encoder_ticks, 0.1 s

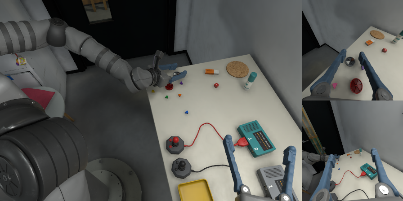R joints -38 26 69 115 -79 74 -81, 321 -556 254, 94 34 -7, 34 -94 -1, 124. L joints 68 -6 -108 77 25 -77 -59, 615 -203 37, 84 -27 -46, -31 -95 0, 44. Camera 57 -454 727, 44 33 -84, 53 -84 -5
1617,2344,2830,3362,1148,2887,1122,124,2817,1984,823,2922,2329,1171,1380,44

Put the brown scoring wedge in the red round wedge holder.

1617,2344,2830,3363,1148,2887,1123,124,2857,2032,770,2959,2225,1335,1350,44
